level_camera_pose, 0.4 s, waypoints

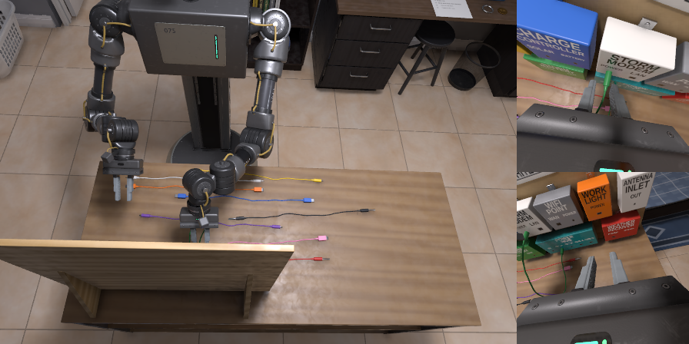R -357 1040 432, -1 58 -82, -100 0 1, 26. L -106 1061 291, 2 79 -61, -100 0 -3, 26. Base. Camera 1261, 6 89 46, 100 -7 0
R411760358499558418400500501026 L474765323502579439400500497026 B500500500

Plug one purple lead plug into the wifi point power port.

R417760358499558418400500501026 L499760354502559419400500497026
